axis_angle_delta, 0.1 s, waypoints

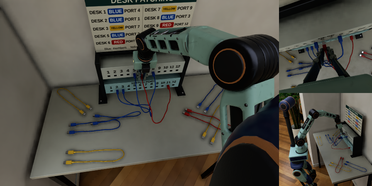R 607 235 226, 32 5 -95, 15 -99 0, 13. Base. Camera -2 252 820, 64 -1 -77, 1 -100 2

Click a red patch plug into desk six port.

position: 0.3 0.1 -0.4; gripper: 0.0
base: 0.0 0.0 0.0
